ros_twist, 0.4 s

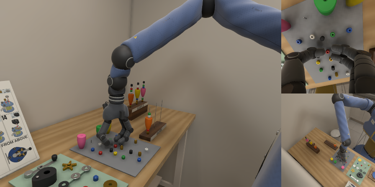R 665 145 16, -1 0 -100, 15 -99 0, 15, tips 0 -19 159, 15 18 160, -15 18 161. Base. Camera 44 453 393, 81 -55 -22, -54 -84 7

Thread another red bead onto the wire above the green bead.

twist: {linear: {x: 0.002, y: 0.000, z: -0.031}, angular: {x: 0.00, y: 0.00, z: 0.00}}
gripper: {position: 0.015}
thumb: {thumb_x: 0.000, thumb_y: 0.000, thumb_z: 0.000}
index: {index_x: 0.000, index_y: 0.000, index_z: 0.000}
middle: {middle_x: 0.000, middle_y: 0.000, middle_z: 0.000}
cmd_vel: {linear: {x: 0.000, y: 0.000}, angular: {z: 0.000}}
